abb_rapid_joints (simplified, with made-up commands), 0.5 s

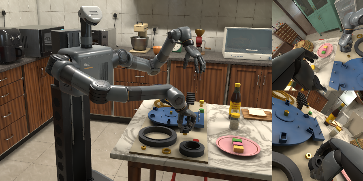R joints 74 13 -68 64 85 -53 -19, 602 178 64, -1 0 -100, 19 98 -1, 34, tips 16 20 123, 26 71 124, 6 71 125, -13 42 57. L joints 12 67 28 120 79 -99 11, 481 412 322, 0 0 -100, -97 26 0, 96, tips 17 13 122, 29 -106 123, 6 -107 125, -18 -107 121. Torso joints 575. Base. Camera 1292 -1014 681, -62 72 -29, 75 66 2
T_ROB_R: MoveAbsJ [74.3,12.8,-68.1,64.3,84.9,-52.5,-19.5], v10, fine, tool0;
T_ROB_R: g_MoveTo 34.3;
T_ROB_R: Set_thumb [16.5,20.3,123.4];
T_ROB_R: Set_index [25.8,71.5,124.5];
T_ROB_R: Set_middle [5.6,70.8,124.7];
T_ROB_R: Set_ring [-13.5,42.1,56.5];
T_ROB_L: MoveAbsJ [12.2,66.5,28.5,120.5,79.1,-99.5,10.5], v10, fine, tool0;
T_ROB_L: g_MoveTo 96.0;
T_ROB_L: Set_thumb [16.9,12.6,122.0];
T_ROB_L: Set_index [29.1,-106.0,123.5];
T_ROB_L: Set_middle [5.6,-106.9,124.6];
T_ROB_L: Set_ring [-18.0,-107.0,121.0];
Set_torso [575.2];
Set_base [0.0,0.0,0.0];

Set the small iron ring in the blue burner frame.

T_ROB_R: MoveAbsJ [76.6,10.7,-69.8,77.5,78.9,-54.5,-5.6], v300, fine, tool0;
T_ROB_R: g_MoveTo 19.5;
T_ROB_R: Set_thumb [20.7,57.1,110.4];
T_ROB_R: Set_index [23.8,52.8,119.3];
T_ROB_R: Set_middle [5.6,52.1,118.1];
T_ROB_R: Set_ring [-13.4,42.1,56.4];
T_ROB_L: MoveAbsJ [12.1,66.5,28.6,120.5,79.1,-99.5,10.5], v10, fine, tool0;
